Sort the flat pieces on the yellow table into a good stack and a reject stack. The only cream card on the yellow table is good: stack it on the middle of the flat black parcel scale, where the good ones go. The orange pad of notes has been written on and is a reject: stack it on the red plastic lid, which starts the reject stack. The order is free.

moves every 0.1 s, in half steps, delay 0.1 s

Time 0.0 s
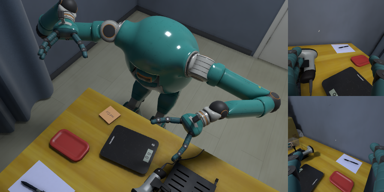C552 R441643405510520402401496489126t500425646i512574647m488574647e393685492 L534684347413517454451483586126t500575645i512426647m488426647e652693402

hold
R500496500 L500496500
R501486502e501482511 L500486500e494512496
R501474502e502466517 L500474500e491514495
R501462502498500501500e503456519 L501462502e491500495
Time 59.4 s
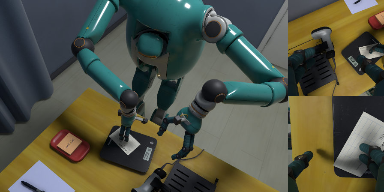C552 R502732384502600506474506404091t500445646i512553647m488554646e450662435 L536676338453582467450506586081t500550645i512452647m488451647e631648380

R493502492500482500500
R493502485500476500500
R492502484502472499500
R492504484502470499500
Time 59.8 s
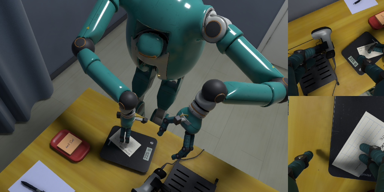C552 R500732382501600506491506401091t500445646i512553646m488554646e452661434 L536676338453582467450506586081t500550645i512452647m488451647e631648380

R492504484500470500500
R492504484500472500500
R492502484502474499500
R493502485502478499500
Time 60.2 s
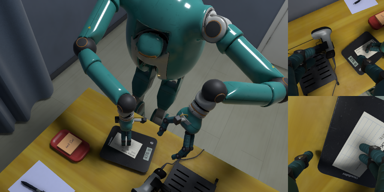C552 R498732378500600505512505401091t500445646i512553646m488554646e453660433 L536676338453582467450506586081t500550645i512452647m488451647e631649380

R497504491500484500500
R499504496i500502501
hold
R500504500503500501500
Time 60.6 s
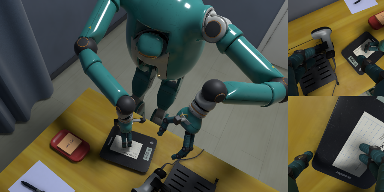C552 R498732377500600505519505402091t500445646i512553647m488554646e454659433 L536676338453582467450506586081t500550645i512452647m488451647e631649380

Ri500502500
R500504500
R500492500500500500500
R500474500502500499500
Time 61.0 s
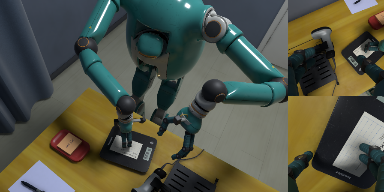C552 R498731377499600505519505402092t500445646i512554647m488554646e454659433 L536676338453582467450506586081t500550645i512452647m488451647e631649380

R499452504500502500500i500500499
R495436516494502500500i500499500
R487432530482500497500i500499500
R479440543475500496500
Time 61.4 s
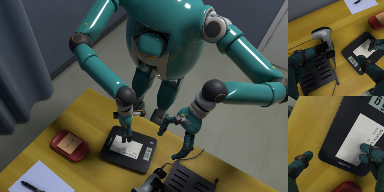C552 R496718380500600498519498402091t500446646i512554647m488554646e445654435 L536675338453582467450506587081t500550645i512452647m488451647e631648380

R474448555470500493500
R475448557468500494500
R477450556468500494500
R480456553471500495500e436484559
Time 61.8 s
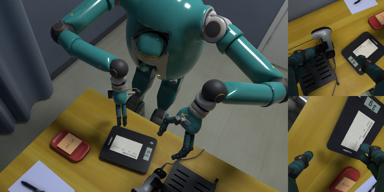C552 R491707391505596474518474405091t500446646i512554647m488554646e426651448 L536676338453582467450506587081t500550645i512452647m488451647e631648380

R482464546475500496500
R486472534482500496500
R491480524489500497500
R496490512
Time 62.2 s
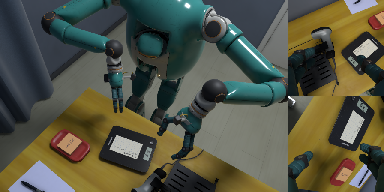C552 R488700399508591460517459410091t500446646i512554647m488554646e417649457 L536676338453582467450506587081t500550645i512452647m488451647e631648380

R499498503498500501500
hold
hold
hold
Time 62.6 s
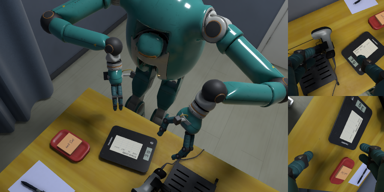C552 R487700399507591459517458411091t500446646i512554647m488554646e417649458 L536676338453582467450506586081t500550645i512452647m488451647e631648380

hold
hold
hold
hold
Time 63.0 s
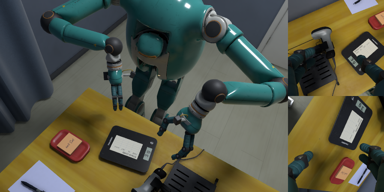C552 R487700399507591459517458411091t500446646i512554647m488554646e417649458 L536676338453582467450506586081t500550645i512452647m488451647e631648380

hold
hold
hold
hold
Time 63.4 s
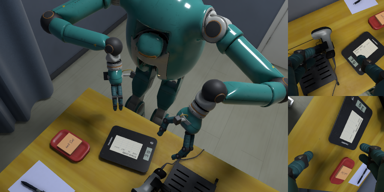C552 R487700399507591459517458411091t500446646i512554647m488554646e417649458 L536676338453582467450506586081t500550645i512452647m488451647e631648380

done
